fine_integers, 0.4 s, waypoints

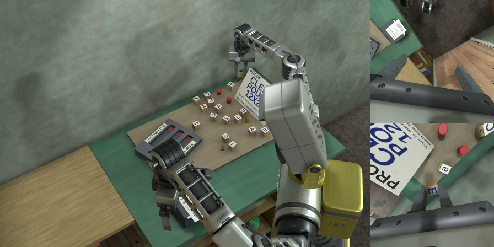R 321 -709 103, 0 0 -100, 99 16 0, 25. L 371 233 448, 0 0 -100, 0 100 0, 110. Base. Camera 160 836 1453, 18 -65 -74, -97 -23 -4
32133,-70855,10307,20325,23897,24,2486,37140,23294,44830,4,31415,-15,11000,0,0,0

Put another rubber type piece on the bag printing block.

40861,-57381,10423,22520,21888,53,0,37156,23300,44826,5,31415,-20,11000,-28,3,-3
